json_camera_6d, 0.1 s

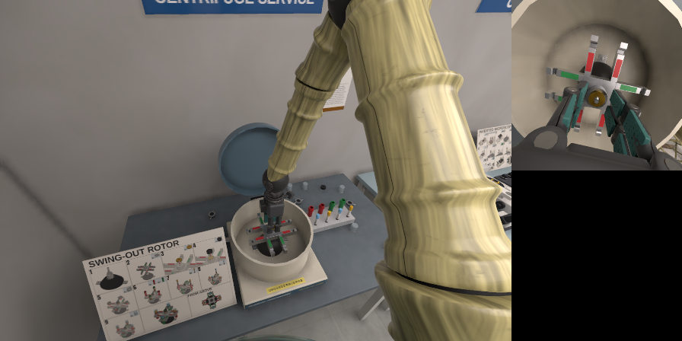R 63 208 808, 0 78 62, 20 61 -77, 41. Base. Camera 853, 0 -79 -62
{"arm": {"position": [0.063, 0.208, 0.808], "rotation": [0.980, -0.122, 0.156, 0.198, 0.611, -0.766], "gripper": 0.041}, "base": [0.000, 0.000, 0.000]}

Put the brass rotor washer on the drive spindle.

{"arm": {"position": [0.063, 0.209, 0.808], "rotation": [0.980, -0.121, 0.157, 0.198, 0.612, -0.766], "gripper": 0.047}, "base": [0.000, 0.000, 0.000]}
